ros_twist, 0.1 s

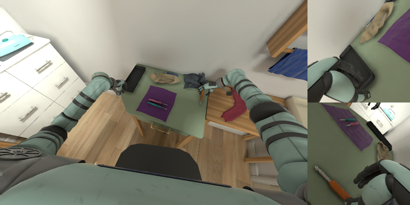R 580 -276 803, 0 0 -100, 20 98 0, 30, tips 13 18 105, 17 61 105, 4 60 105. L 492 265 863, 0 0 -100, -97 23 0, 20, tips 13 -28 105, 18 -62 107, 3 -60 106. Base. Camera 109 10 1395, 51 8 -86, 13 -99 -1

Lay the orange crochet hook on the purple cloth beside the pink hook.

right_twist: {linear: {x: -0.002, y: -0.004, z: 0.003}, angular: {x: 0.00, y: 0.00, z: 0.00}}
right_gripper: {position: 0.030}
right_thumb: {thumb_x: 0.000, thumb_y: 0.000, thumb_z: 0.000}
right_index: {index_x: 0.000, index_y: 0.000, index_z: 0.000}
right_middle: {middle_x: 0.000, middle_y: 0.000, middle_z: 0.000}
left_twist: {linear: {x: 0.000, y: 0.000, z: 0.000}, angular: {x: 0.00, y: 0.00, z: 0.00}}
left_gripper: {position: 0.020}
left_thumb: {thumb_x: 0.000, thumb_y: 0.000, thumb_z: 0.000}
left_index: {index_x: 0.000, index_y: 0.000, index_z: 0.000}
left_middle: {middle_x: 0.000, middle_y: 0.000, middle_z: 0.000}
cmd_vel: {linear: {x: 0.000, y: 0.000}, angular: {z: 0.00}}
